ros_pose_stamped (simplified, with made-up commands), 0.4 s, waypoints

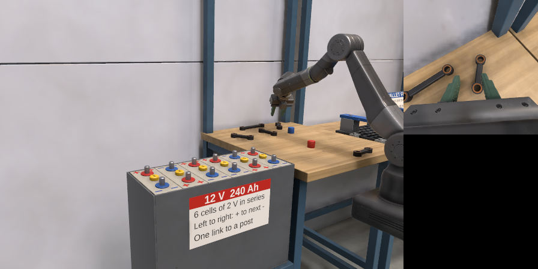R 787 -105 934, 53 -28 -80, -46 -89 0, 42. Base. Camera -478 1168 1236, 82 -52 -23, -53 -85 0
pose: {position: {x: 0.7869, y: -0.1049, z: 0.9339}, orientation: {x: 0.921, y: -0.227, z: 0.309, w: 0.074}}
gripper: {position: 0.0420}
base: {forward: 0.0000, left: 0.0000, turn_left: 0.000}

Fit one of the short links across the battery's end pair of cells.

pose: {position: {x: 0.8029, y: -0.1363, z: 0.8933}, orientation: {x: 0.892, y: -0.320, z: 0.301, w: 0.105}}
base: {forward: -0.0001, left: -0.0002, turn_left: 0.000}
